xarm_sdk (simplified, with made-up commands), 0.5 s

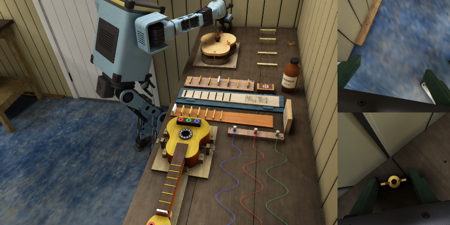R 760 -107 896, 47 10 -87, 20 -98 0, 57. L 260 272 361, 38 -36 -85, -70 -72 -1, 110. Base. Camera -680 -1447 1825, 40 63 -66, 79 -60 -10
right.set_servo_cartesian([760.1, -106.9, 896.1, 179.9, -29.0, 11.6])
right.set_gripper_position(439)
left.set_servo_cartesian([259.6, 272.2, 360.9, -179.3, -31.7, -44.6])
left.set_gripper_position(850)
base.move(0.0, 0.0, 0.0)

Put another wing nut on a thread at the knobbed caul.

right.set_servo_cartesian([760.1, -106.9, 906.1, 179.9, -29.0, 11.6])
right.set_gripper_position(243)
left.set_servo_cartesian([259.6, 271.9, 361.2, -179.3, -31.7, -44.6])
base.move(0.0, 0.1, 0.0)
